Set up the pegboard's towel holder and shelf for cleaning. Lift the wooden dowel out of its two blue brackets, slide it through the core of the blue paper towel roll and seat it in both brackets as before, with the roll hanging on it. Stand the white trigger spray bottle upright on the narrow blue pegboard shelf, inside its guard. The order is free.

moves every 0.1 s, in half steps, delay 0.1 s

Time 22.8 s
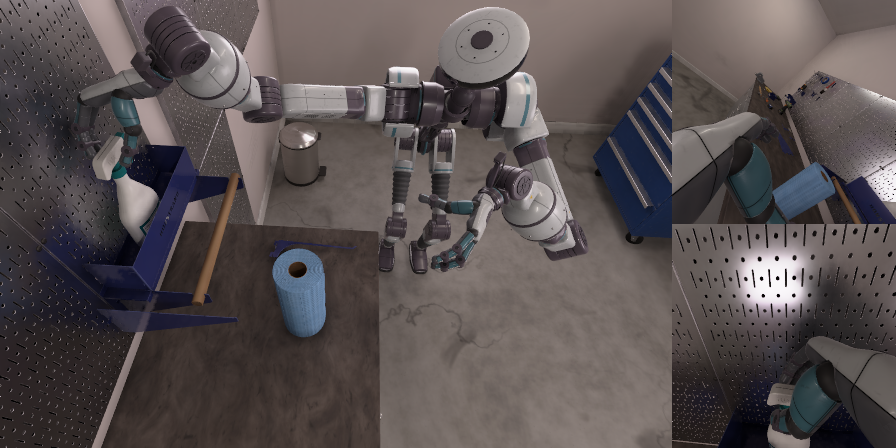C554 R392625387480583448403492525045t522526653i530591654m506593655e449665484 L555683380402520497496495600119t521530642i530354643m506354644e686754420

R536434523498494507500m500498500e508472506 L461526486499496498500
R563458526497486513500e486506525 L436538479499494498500
R586484534497480519500e466536547 L422544474497492497500
R594514544496476524500e452560566 L411548473497492497500
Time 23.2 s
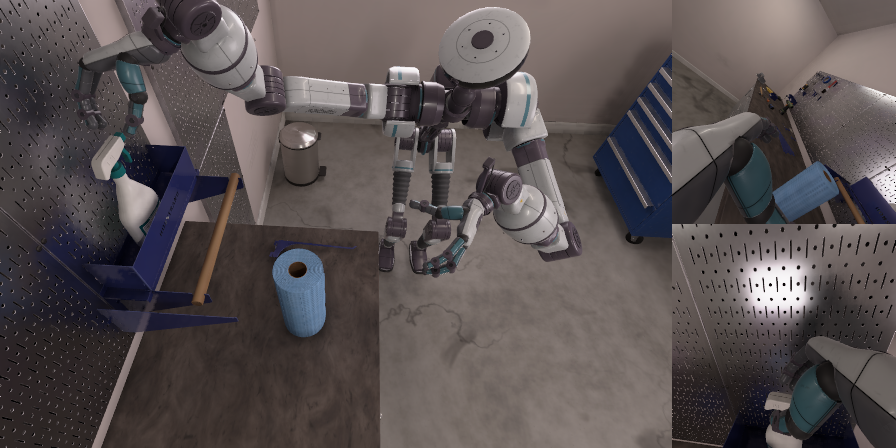C554 R402614392478581446403486518044t522526653i530591654m506591655e447665489 L546689377402521494493495600119t521530642i530354643m506354644e677756420

R589536556494474524500e448572581 L411544473497492497500e441496490
R576558562496474522500e448580596 L413544473499490496500e452480485
R565572567495474520500 L415544472499490496500e445486489
R555580568497474519500 L415546472499490496500e429504497
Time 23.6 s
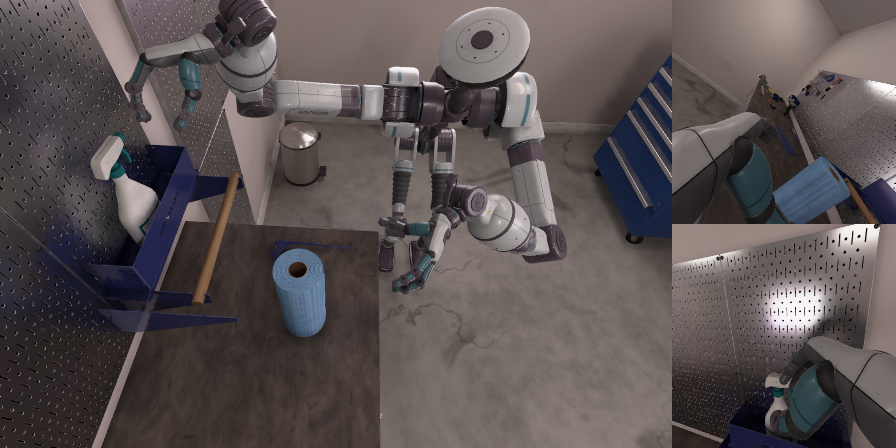C554 R421623405473573438406466501044t522526653i530591654m506591655e436681508 L526700370404524488487497599119t521530642i530354643m506354644e665755417

R549582569497474519500 L413544471497490497500e421510501
R548582567497474519500 L413544471497490497500e420508504
R550578567497476519500 L417544472497490497500e421506508
R544568558497478518500 L429536476498490499500e432504509
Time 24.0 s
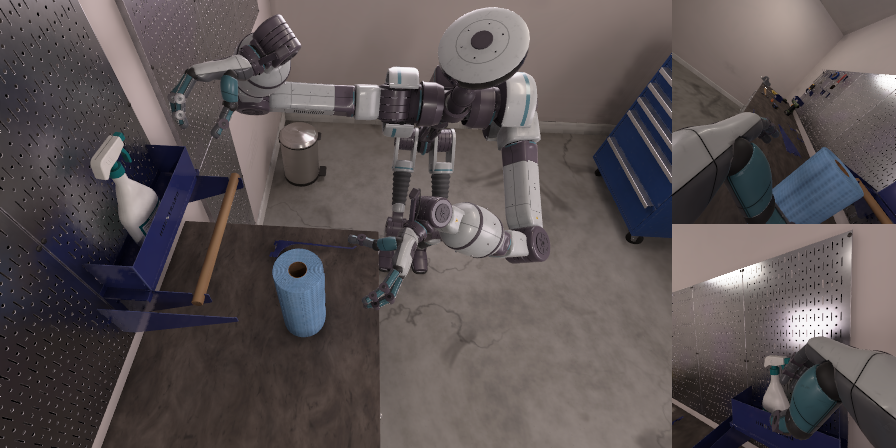C554 R430638417472568432413453489044t522526653i530591654m506591655e432697533 L510709364405527483482499598119t521530642i530354643m506354644e649756418

R536554546497482513500 L445528482498492499500
R520532526 L470516490
R508514506 L490506494
hold
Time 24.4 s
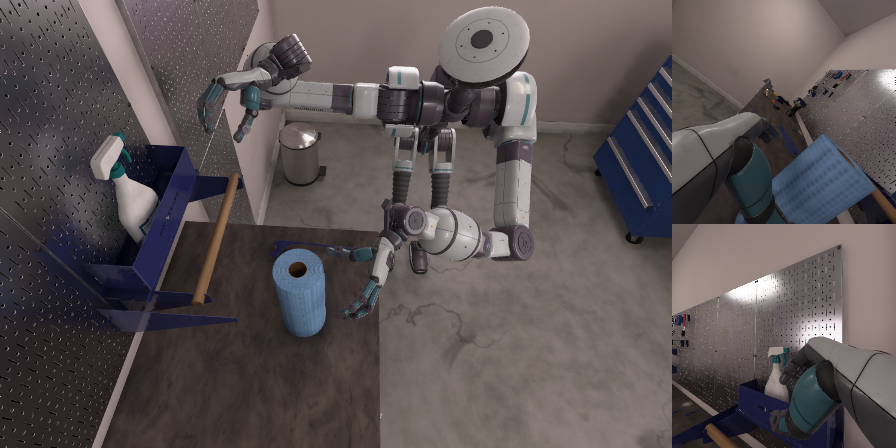C554 R436646425473564428418445482044t522526653i530591654m506591655e432703545 L500713361406528478478500597119t521530642i530354643m506354644e642757419

R501502498502498499500
R499500502 L500500500
hold
hold
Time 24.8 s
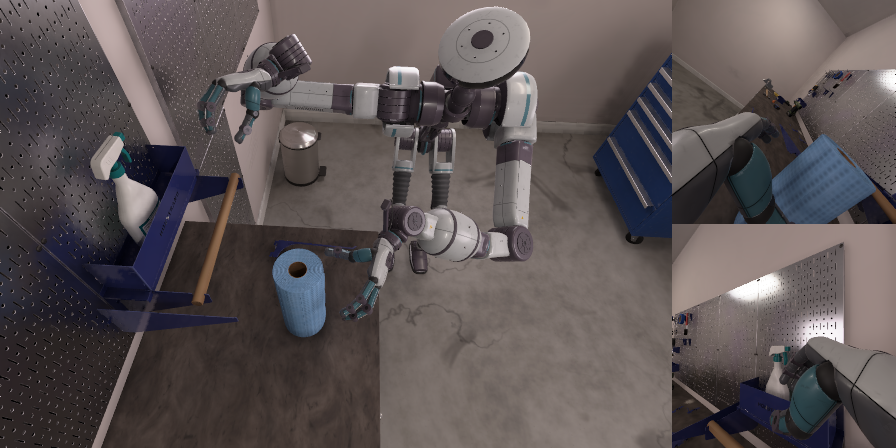C554 R437647425474564428418445481044t522526653i530591654m506591655e432703546 L500714361406527478477500597119t521530642i530354643m506354644e642757419

hold
R499500498
Re501494510
hold
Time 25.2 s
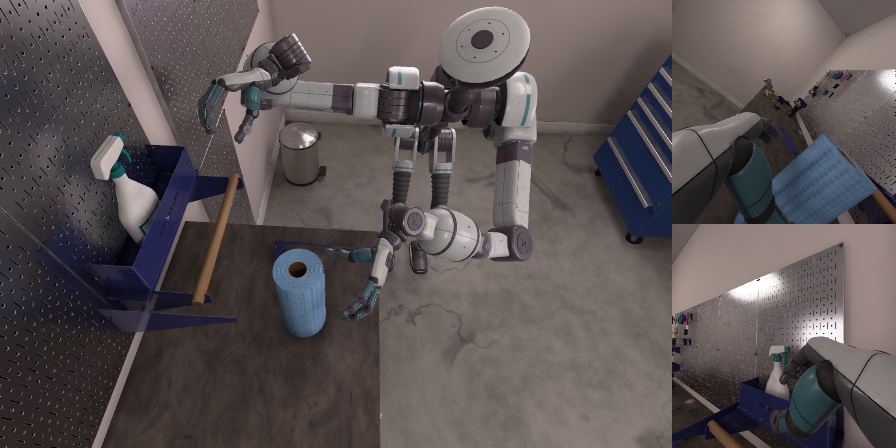C554 R437647424474565428418445481044t522526653i530591654m506591655e432703546 L500714361406527478477500597119t521530642i530354643m506354644e642757419

Re503492512
hold
Re502492514
Re504490513
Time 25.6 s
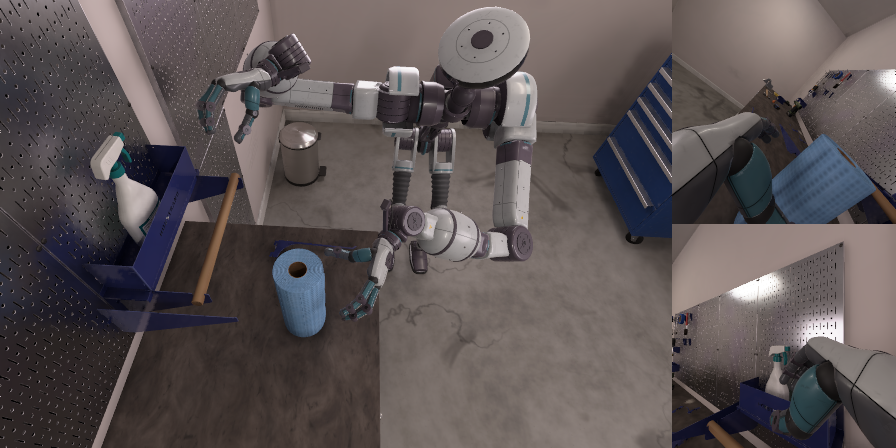C554 R437647424474565428418445481044t522526653i530591654m506591655e432701547 L500714361406527478477500597119t521530642i530354643m506354644e642757419

hold
Re502488516
Re502486516
Re503486518
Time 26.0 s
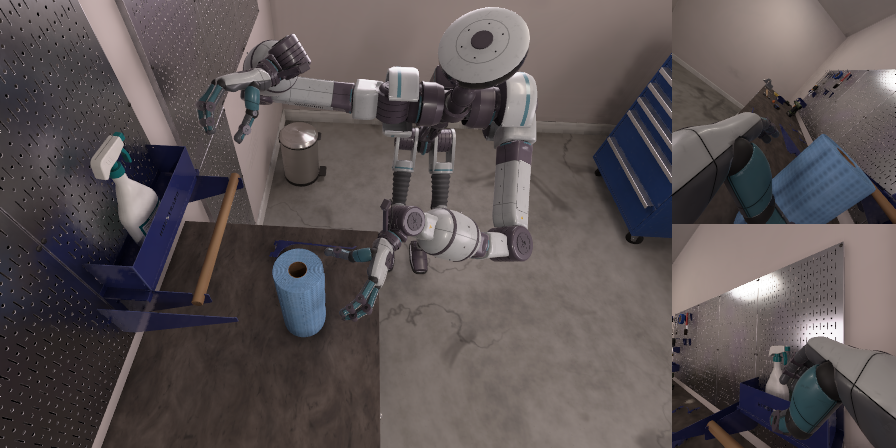C554 R436647424474565428418445481044t522526653i530591654m506591655e433699550 L500713361406527478477500597119t521530642i530354643m506354644e642757419

Re503486518
hold
Re504484520
Re505478526
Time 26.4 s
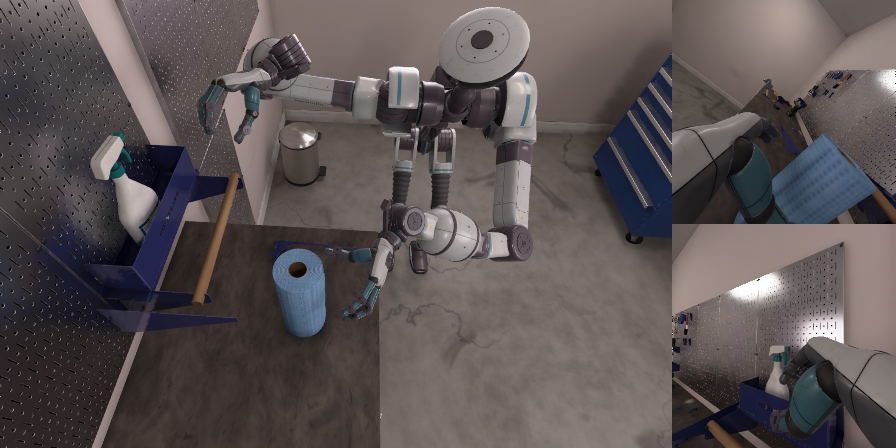C554 R437647424474565428418445481044t522526653i530591654m506591655e433696553 L500713361406527478477500597119t521530642i530354643m506354644e642757419

Re507476523
R500500500e507478523
Re507476525
Re510468528
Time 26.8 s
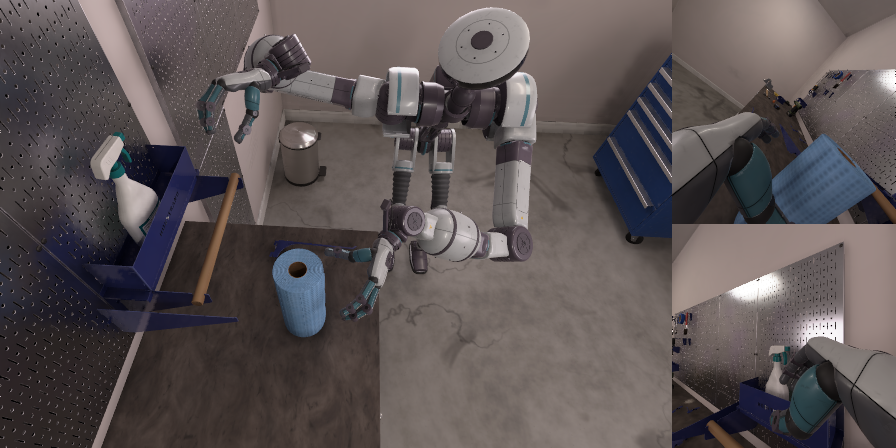C554 R436647424474565428418445481044t522526653i530591654m506591655e435691558 L500714361406527478477500597119t521530642i530354643m506354644e642757419

Re513464530
Re513464532
Re516458535
Re519454536
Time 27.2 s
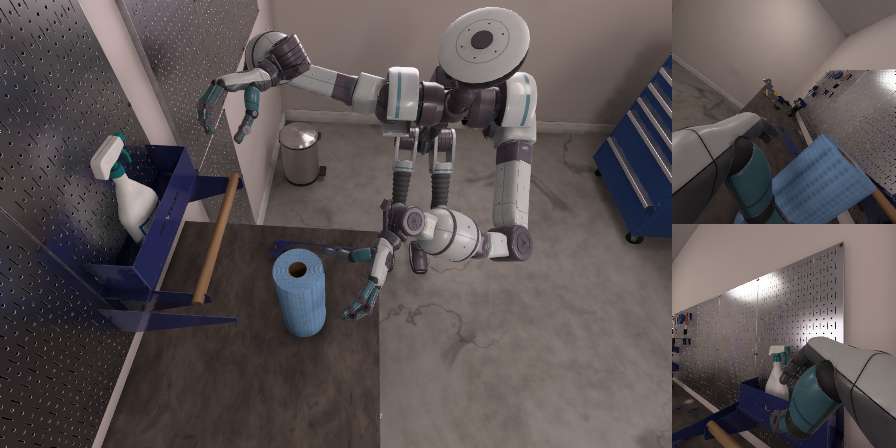C554 R436647424474565428418445481044t522526653i530591654m506591655e438683564 L500713361406527478477500597119t521530642i530354643m506354644e642757419

Re521452538
Re524448535
Re527446536
Re531442535
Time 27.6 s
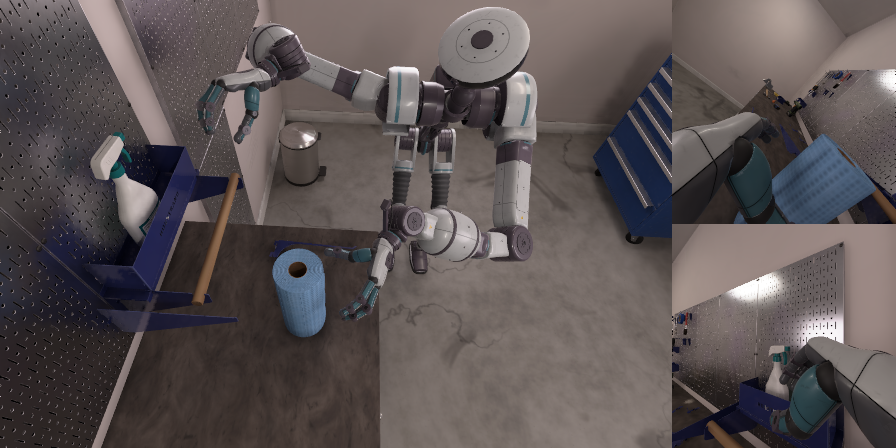C554 R436647424474565429418445481044t522526653i530591654m506591655e442672571 L500714361406527478477500597119t521530642i530354643m506354644e642757419

Re533442534
Re526456526
hold
hold
